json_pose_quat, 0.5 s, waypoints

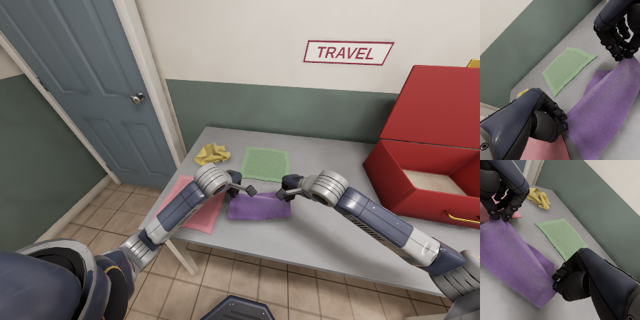R 495 -84 889, 3 1 -100, 92 38 3, 0, tips 14 37 125, 22 51 126, 2 52 126, -13 47 122, -28 49 109. L 476 111 886, 2 0 -100, -99 15 -2, 0, tips 16 -36 124, 21 -51 126, 3 -50 126, -12 -47 121, -28 -49 110. Base. Head 12 43. Camera 115 16 1406, 72 15 -68, 20 -98 0
{"right": {"position": [0.495, -0.084, 0.889], "rotation": [0.009, 0.556, 0.831, 0.012], "gripper": 0.000, "thumb": [0.014, 0.037, 0.125], "index": [0.022, 0.051, 0.126], "middle": [0.002, 0.052, 0.126], "ring": [-0.013, 0.047, 0.122], "little": [-0.028, 0.049, 0.109]}, "left": {"position": [0.476, 0.111, 0.886], "rotation": [0.008, -0.653, 0.757, -0.009], "gripper": 0.000, "thumb": [0.016, -0.036, 0.124], "index": [0.021, -0.051, 0.126], "middle": [0.003, -0.050, 0.126], "ring": [-0.012, -0.047, 0.121], "little": [-0.028, -0.049, 0.110]}, "base": [0.000, 0.000, 0.000], "head": [0.202, 0.744]}

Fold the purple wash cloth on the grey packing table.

{"right": {"position": [0.508, -0.082, 0.874], "rotation": [0.011, 0.556, 0.831, 0.015], "thumb": [0.019, 0.074, 0.106], "index": [0.019, 0.029, 0.116], "middle": [0.005, 0.041, 0.120], "little": [-0.028, 0.050, 0.109]}, "left": {"position": [0.511, 0.114, 0.861], "rotation": [0.012, -0.650, 0.760, -0.011], "thumb": [0.020, -0.071, 0.107], "index": [0.019, -0.029, 0.115], "middle": [0.005, -0.039, 0.120], "ring": [-0.012, -0.047, 0.122]}}
